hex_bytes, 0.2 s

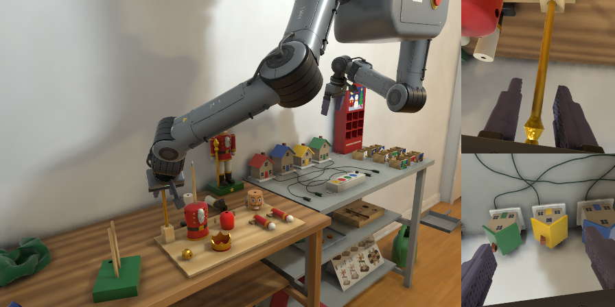R 454 209 1432, -10 96 27, -78 9 -62, 94. L -214 341 854, -27 65 71, -93 0 -36, 35. Base. Camera 520, -1 27 96, 100 5 0

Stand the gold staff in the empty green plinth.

8008008008008008000007FD80082B8057F7802FA6800800800
